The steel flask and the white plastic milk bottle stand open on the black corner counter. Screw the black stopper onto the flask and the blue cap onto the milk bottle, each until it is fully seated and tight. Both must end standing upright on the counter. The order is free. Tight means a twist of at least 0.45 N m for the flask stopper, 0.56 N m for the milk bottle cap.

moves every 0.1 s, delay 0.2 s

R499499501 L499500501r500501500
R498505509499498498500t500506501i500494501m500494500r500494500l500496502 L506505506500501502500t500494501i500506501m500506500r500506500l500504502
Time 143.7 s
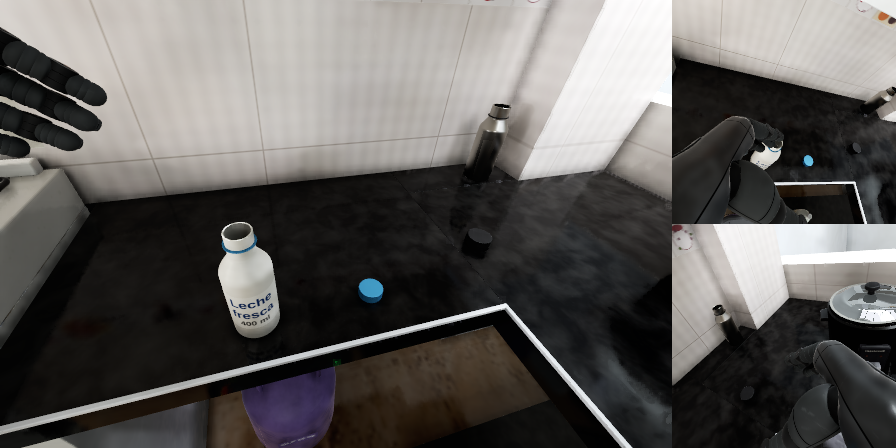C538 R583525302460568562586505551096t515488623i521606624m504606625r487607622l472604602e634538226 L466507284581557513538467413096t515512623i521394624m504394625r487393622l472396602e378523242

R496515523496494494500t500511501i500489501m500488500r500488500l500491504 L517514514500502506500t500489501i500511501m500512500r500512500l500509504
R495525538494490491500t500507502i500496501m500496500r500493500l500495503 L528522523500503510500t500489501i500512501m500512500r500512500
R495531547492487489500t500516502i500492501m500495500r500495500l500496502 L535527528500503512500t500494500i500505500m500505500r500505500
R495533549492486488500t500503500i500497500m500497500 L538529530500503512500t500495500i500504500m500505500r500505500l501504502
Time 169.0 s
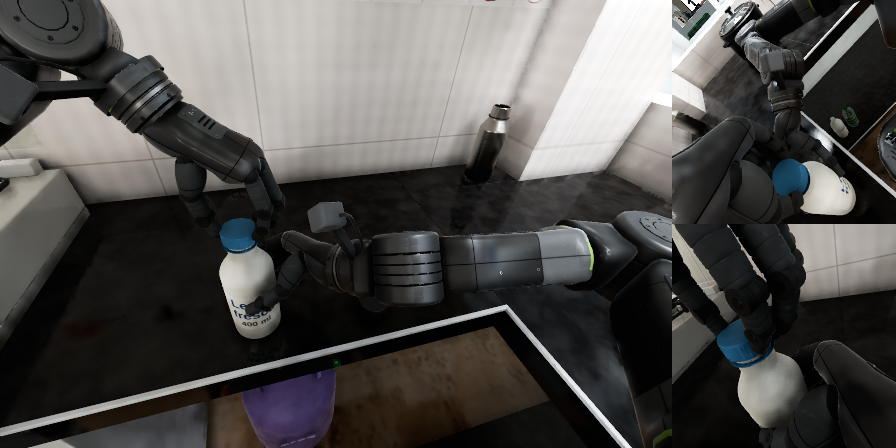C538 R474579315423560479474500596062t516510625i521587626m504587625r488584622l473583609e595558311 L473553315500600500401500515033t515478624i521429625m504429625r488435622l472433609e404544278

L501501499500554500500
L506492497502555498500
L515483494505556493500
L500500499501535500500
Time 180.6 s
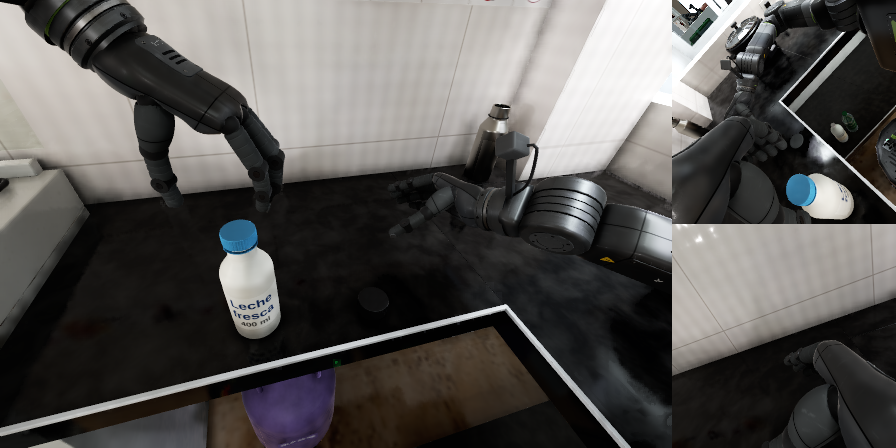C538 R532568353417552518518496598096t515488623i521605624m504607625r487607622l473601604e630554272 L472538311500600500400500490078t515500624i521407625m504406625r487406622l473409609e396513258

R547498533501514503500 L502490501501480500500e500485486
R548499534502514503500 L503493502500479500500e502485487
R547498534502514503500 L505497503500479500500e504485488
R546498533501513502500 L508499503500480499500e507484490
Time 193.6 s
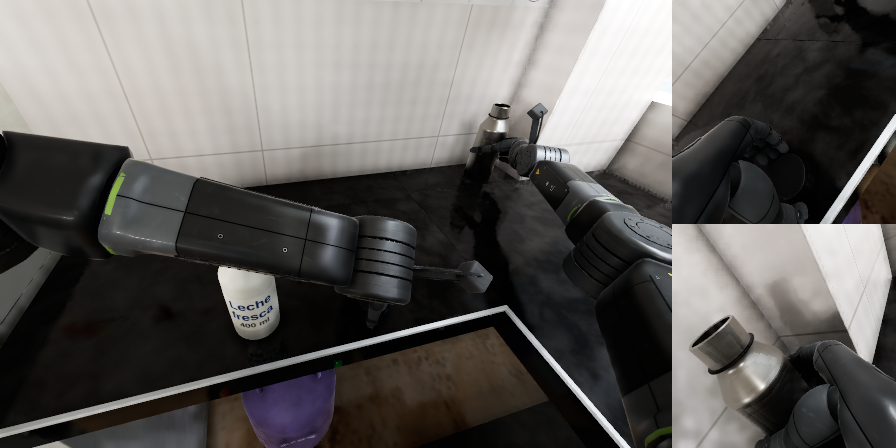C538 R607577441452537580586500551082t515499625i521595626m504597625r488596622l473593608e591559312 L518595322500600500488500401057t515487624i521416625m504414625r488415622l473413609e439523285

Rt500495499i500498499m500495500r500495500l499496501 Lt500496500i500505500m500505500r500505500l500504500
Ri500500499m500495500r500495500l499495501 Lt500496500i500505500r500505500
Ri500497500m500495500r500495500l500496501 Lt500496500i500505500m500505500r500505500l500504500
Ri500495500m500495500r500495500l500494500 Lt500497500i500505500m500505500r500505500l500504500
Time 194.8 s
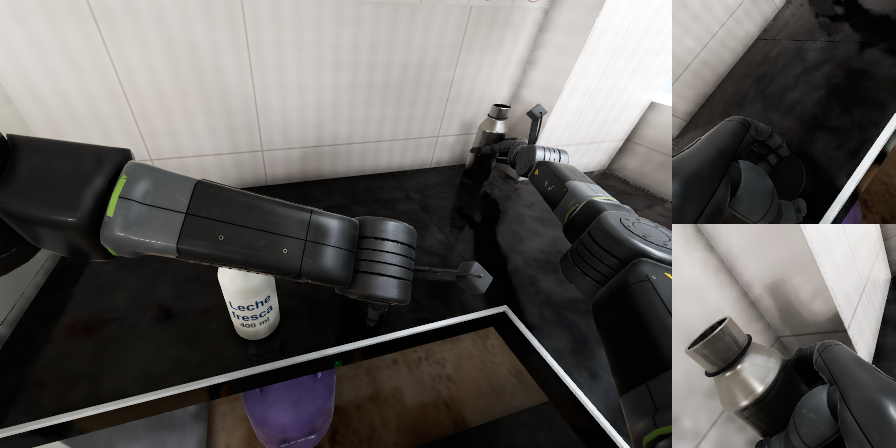C538 R607577441453536580586500551070t515498624i521581626m504584626r488584622l473576609e590559313 L518595322500600500488500401044t515483625i521424625m504425626r488429622l473426609e439523285

Rt501523501i500490499m500492499r500497500 Lt502470492i499519496m501513497r500501500l500502500
Rt501534498i499483497m500490498r500496500 Lr500503500l500503500
Rt501532498i499482497
Rm500490498r500496499 Lt502473493i499517497m500512497
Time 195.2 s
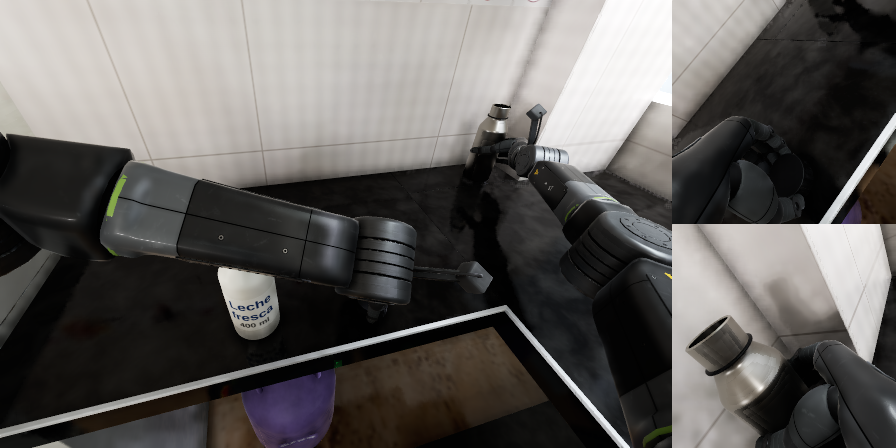C538 R607577441453537580586500551064t515502625i521581625m504581625r487583622l473578609e590559313 L518595322500600500488500401041t515481624i521424625m504425626r488430622l473428609e439523285

Ri500482497r501495499 Lt502479495i499513497m500510497
hold
hold
Lt502478495i499513498
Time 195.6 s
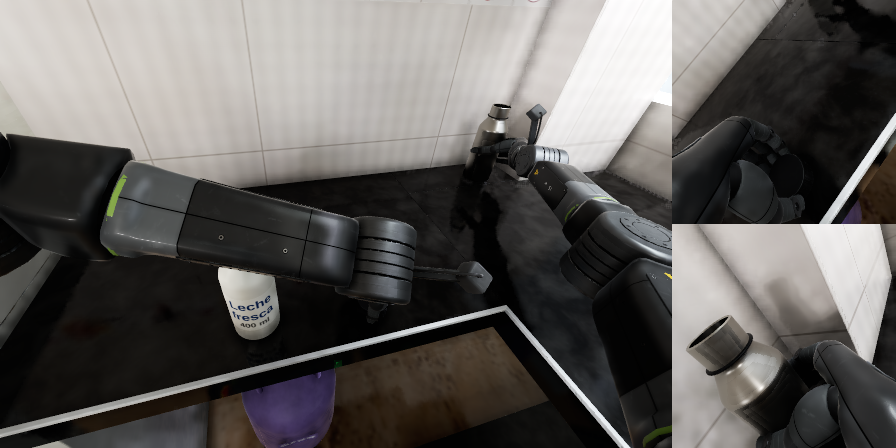C538 R607577441453537580586500551064t515502625i521580625m504581625r488582621l473578609e590559313 L518595322500600500488500401042t515482624i521424625m503425625r488432622l473429609e439523285

R498495496 L499496498
R494486493500498500500 L499484498e496505501
R488477488500495500500 L499469499e492509502
R476477479500490500500 L496456498500498500500e492503500
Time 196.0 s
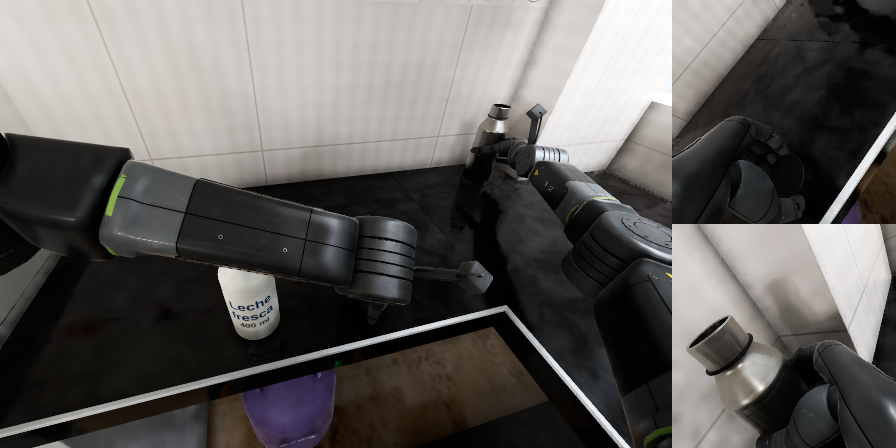C538 R607576440452537580586500552064t515502625i521580625m504581625r488582621l473578609e592559311 L518593322500600500488500401042t515482624i521424625m503426625r488432622l473429609e438523284

R465485469500486500500 L493449497500496500500e494490495
R457492463500483500500 L492444496500495500500e497478490
R455496461500481500500 L491442496500494500500t501478496m501509498e500469485
R452497462500480500500 L490440496500493500500e502467483
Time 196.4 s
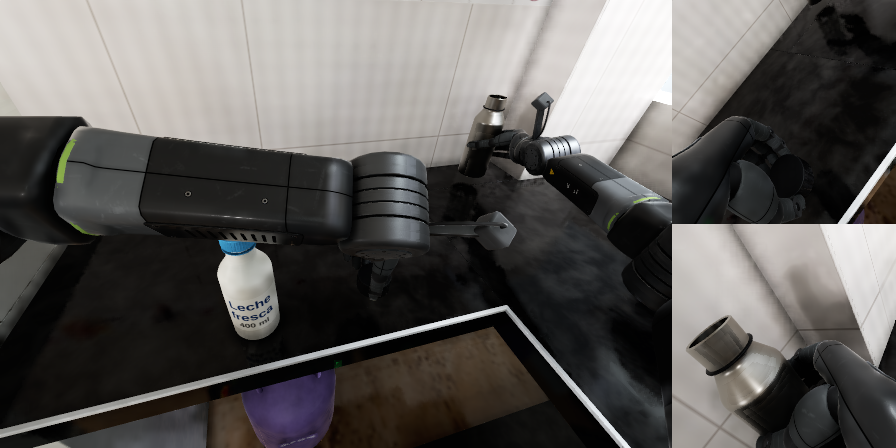C538 R595570430440537571576500565064t515502625i521580625m504581625r488582621l473578609e608556301 L516574321500600500492500400042t515482624i521424625m503426625r488432622l473429609e435520283

R452499461500480500500 L489441496500493500500e502470483
R453499461501481501500 L489442496500493500500t500478495
R454499460500482501500 L489442496500493500500
R455499460500483500500 L489445496500492500500
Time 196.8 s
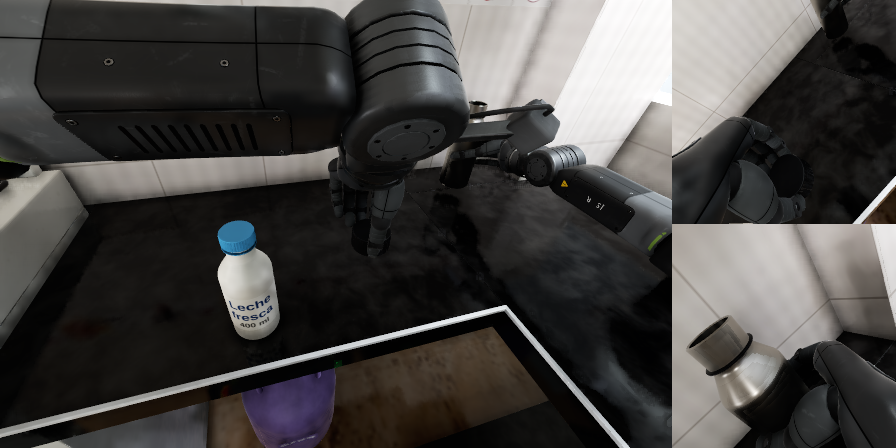C538 R577571416424537553557500582064t515502625i521580625m504581625r488582621l473578609e616557293 L512552320500600500502500400042t515482625i521424625m503425626r488432622l473429609e434508276

R455498459500483500500 L490450497500493500500
R456498458500484500500 L491461498500494500500t502477494i500514497m501510497e509480484
R456497457500485500500 L492474500500495500500t502478495i500513498e508480483
R457498457500486500500 L493486502500495500500e506486488
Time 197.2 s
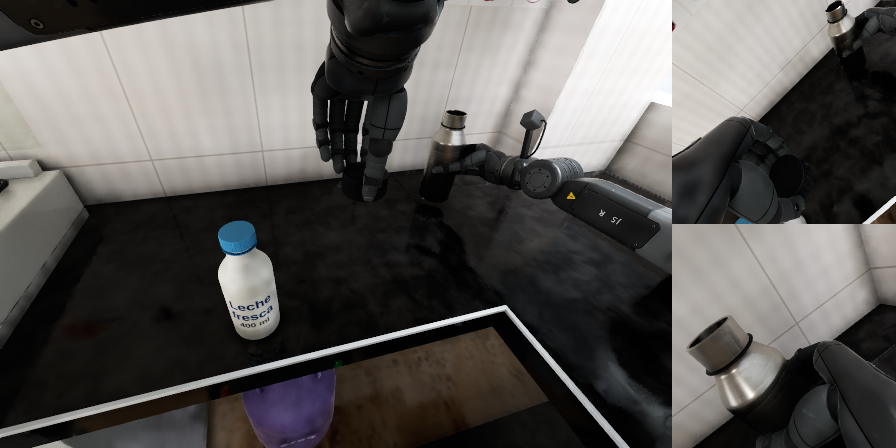C538 R560571399414537535538500592064t515502625i521580625m504581625r488582621l473578609e621557287 L509532320500600500511500401042t514482624i521424625m503425626r488432622l473429609e436501271

R457497457501487500500 L493493503500496500500
R458498457500488500500 L494499503500497501500
R459499456500488500500 L495503503500497501500
R459498454500488500500 L497504503501497500500
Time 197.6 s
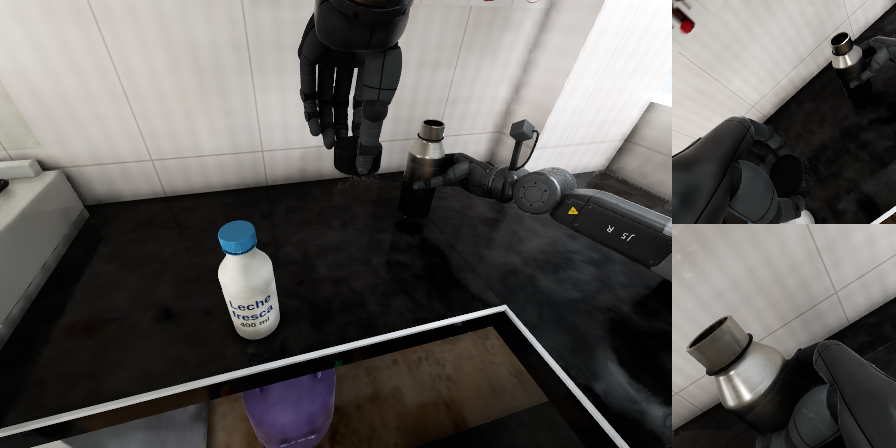C538 R543571383409537521522500598064t515502625i521580625m504581625r488582621l473578609e624557283 L506529321500600499517499401042t514482624i522424626m504425626r488432622l473429609e437497268

R460497454500489500500 L497505502
R461497454500489500500 L497505502500498500500
R460498454500489500500 L496505502500498500500
R460499454500490500500e500497501 L497504503500498500500
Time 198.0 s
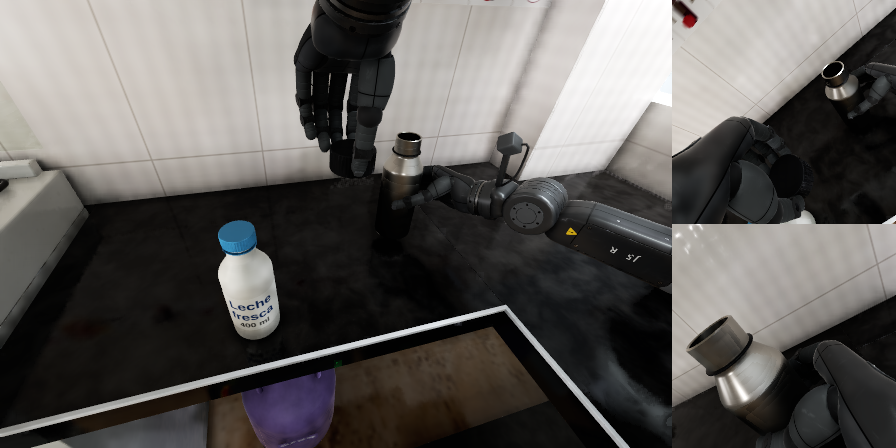C538 R528571365407537507507500600064t515502625i521580625m504581625r488582621l473578609e625557280 L505531323500600500520500402042t514482624i522424626m504425626r488432622l473429609e437498268

R460499454500490500500 L497504502500498500500
R461499455500490501500 L496505502500498500500
R463501457500490500500 L496505502500498500500
R470501465500492500500t500531497r499496500 L496505503500498500500
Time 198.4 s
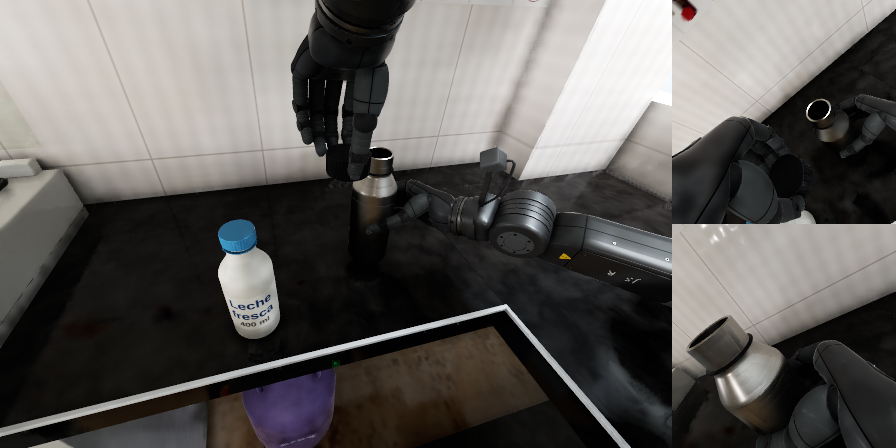C538 R513571347407537494494500600064t515502625i521580625m504581625r488582621l473578609e625556282 L504533324500600500523500403042t514482624i522424626m504425626r488432622l473429609e437499269

R478501474500494500500 L497504503500498500500
R485501482500496500500 L497504502501498500500
R487501484500497500500 L497505502501498500500t503478495i498513497
R488502486500497500500 L497505502500498500500
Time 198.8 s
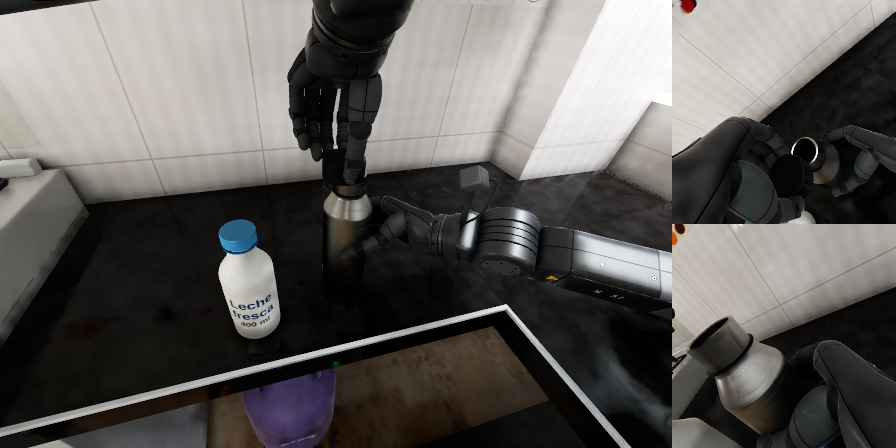C538 R504572335408537486485500599064t514502625i521580625m504581625r487582622l473578609e623558284 L503535326500600500525500403042t514482624i522424626m504425626r488432622l473429609e437499270

R488503486500497500500 L496505503500498500500
R492507490500498500500 L496504503500498500500
R496511494 L497504502500498500500t502475494i500515497m501510497
R498509497 L497504502500498500500t502472493i500516497m501511497
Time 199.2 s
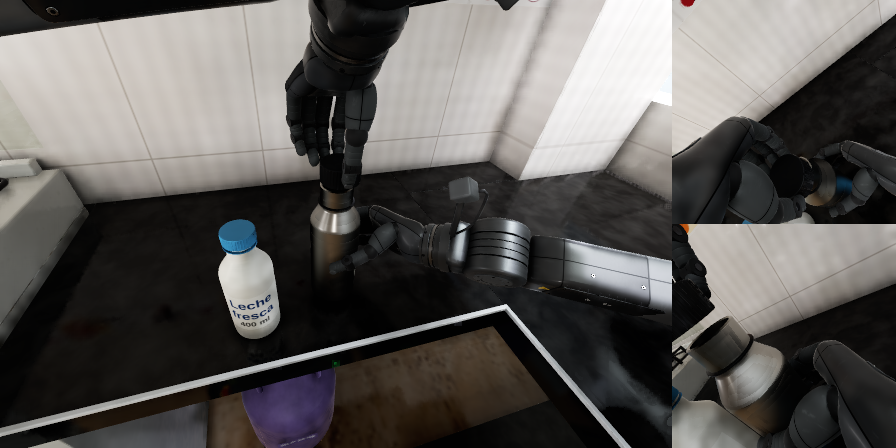C538 R500574331408536483482500598064t514502625i521580625m504581625r487582622l473578609e622560286 L502538328500600500528500404042t516482624i520424625m503426625r488432622l473429609e437501271

R499504499 L497505502500498500500t502469491i499518496m501512496
Rt502531498r501496500 L496505502500498500500t501475494i499515497m501510497
L496504502500498500500t501478495i499513497
L497502501
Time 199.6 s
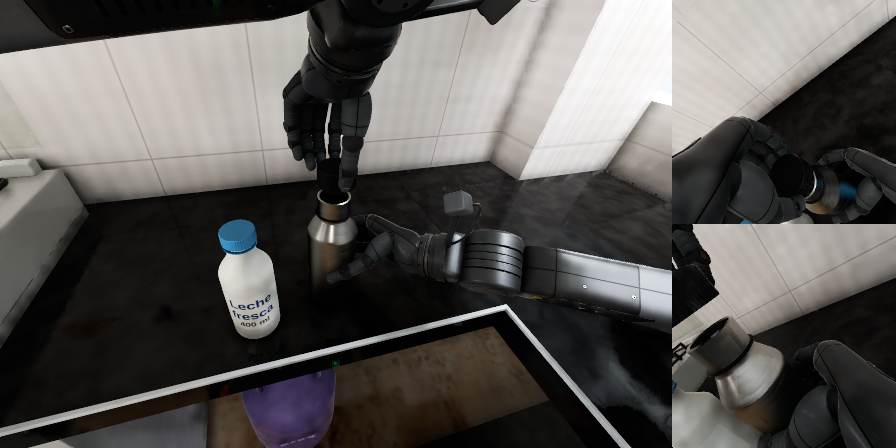C538 R500577330408536483481500598064t514502625i521580625m504581625r487582622l473578609e621561286 L501540329500600499531500405042t516482624i521424625m504426625r488432622l473429609e437501272

Li499513498
hold
hold
L500500498
